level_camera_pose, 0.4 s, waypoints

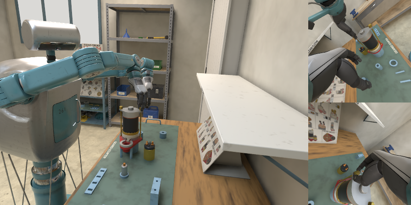R -49 293 858, 0 100 0, 37 0 -93, 6, tips 15 32 123, 16 61 125, 7 45 63. L -32 319 1040, 0 100 0, -19 0 98, 71, tips 16 -4 124, 24 -90 125, 7 -90 125. Base. Camera 1327, 1 30 96, 100 -4 0
R488573464500600500537500407006t500500500i500500500m500500500 L492580510500600500481500598071t500500500i500500500m500500500 B500500500

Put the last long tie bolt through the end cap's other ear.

R488573464500600500570500428007t500499500 Lm500499500
